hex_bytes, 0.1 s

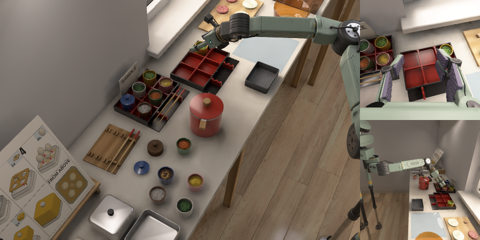R 83 1068 1196, -49 74 46, 69 0 73, 68. Base. Camera 1247, 0 79 61, 100 -1 0

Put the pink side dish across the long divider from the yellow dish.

78B70379586880D7766EE800800800
